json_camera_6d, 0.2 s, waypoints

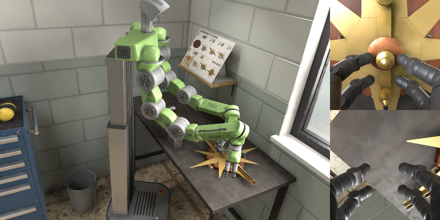R 329 313 1383, -5 87 48, 26 -45 85, 38, tips 18 -27 146, 18 27 146, -18 27 147, -18 -26 146. L 360 237 1636, -5 88 48, -91 15 -37, 32, tips 18 24 146, 18 -24 147, -18 -23 147, -18 23 146. Base. Camera 1864, 5 -88 -48
{"right": {"position": [0.329, 0.313, 1.383], "rotation": [-0.964, -0.168, 0.208, 0.263, -0.455, 0.851], "gripper": 0.038, "thumb": [0.018, -0.027, 0.146], "index": [0.018, 0.027, 0.146], "middle": [-0.018, 0.027, 0.147], "ring": [-0.018, -0.026, 0.146]}, "left": {"position": [0.360, 0.237, 1.636], "rotation": [0.402, 0.454, -0.795, -0.914, 0.153, -0.375], "gripper": 0.032, "thumb": [0.018, 0.024, 0.146], "index": [0.018, -0.024, 0.147], "middle": [-0.018, -0.023, 0.147], "ring": [-0.018, 0.023, 0.146]}, "base": [0.000, 0.000, 0.000]}

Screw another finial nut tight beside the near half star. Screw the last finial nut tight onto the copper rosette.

{"right": {"position": [0.329, 0.313, 1.383], "rotation": [-0.964, -0.168, 0.208, 0.263, -0.454, 0.851], "gripper": 0.039, "thumb": [0.019, -0.027, 0.146], "index": [0.018, 0.027, 0.146], "middle": [-0.018, 0.027, 0.146], "ring": [-0.018, -0.026, 0.146]}, "left": {"position": [0.354, 0.239, 1.632], "rotation": [0.749, 0.349, -0.563, -0.661, 0.332, -0.673], "gripper": 0.032, "thumb": [0.018, 0.024, 0.146], "index": [0.018, -0.024, 0.146], "middle": [-0.018, -0.023, 0.146], "ring": [-0.018, 0.022, 0.146]}, "base": [0.000, 0.000, 0.001]}
